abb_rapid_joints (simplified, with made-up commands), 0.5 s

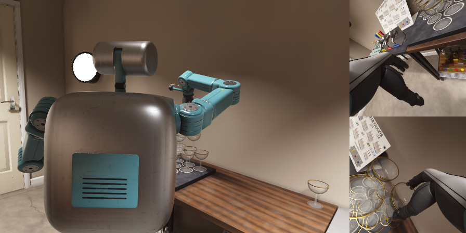R joints 120 45 -98 89 73 -82 64, 602 -283 351, 0 0 -100, 94 -34 0, 77, tips 15 2 125, 21 95 127, 4 92 126. L joints 39 35 -67 142 9 -107 74, 347 115 92, 0 0 -100, -100 0 0, 88, tips 15 5 124, 21 -98 125, 4 -98 125. Torso joints 311. Base. Camera -766 -152 555, 99 -4 -16, -4 -100 4
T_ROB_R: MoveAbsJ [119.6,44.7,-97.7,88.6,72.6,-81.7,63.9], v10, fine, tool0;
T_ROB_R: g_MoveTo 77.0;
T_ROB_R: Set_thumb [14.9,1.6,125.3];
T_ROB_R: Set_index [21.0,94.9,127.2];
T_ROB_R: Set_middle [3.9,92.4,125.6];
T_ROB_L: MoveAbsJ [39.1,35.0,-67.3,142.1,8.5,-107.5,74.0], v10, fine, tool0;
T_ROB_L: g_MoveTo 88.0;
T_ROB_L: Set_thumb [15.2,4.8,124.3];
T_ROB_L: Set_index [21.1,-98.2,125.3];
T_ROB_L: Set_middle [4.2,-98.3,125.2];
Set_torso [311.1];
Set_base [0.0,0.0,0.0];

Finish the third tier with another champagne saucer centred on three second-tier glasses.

T_ROB_R: MoveAbsJ [118.3,45.5,-97.3,89.6,71.1,-79.0,65.7], v20, fine, tool0;
T_ROB_R: g_MoveTo 62.2;
T_ROB_R: Set_thumb [17.9,25.6,125.3];
T_ROB_R: Set_index [20.6,82.9,129.2];
T_ROB_R: Set_middle [3.9,85.4,125.6];
T_ROB_L: Set_thumb [15.4,5.0,124.3];
T_ROB_L: Set_index [21.0,-98.3,124.8];
T_ROB_L: Set_middle [4.2,-98.5,125.2];
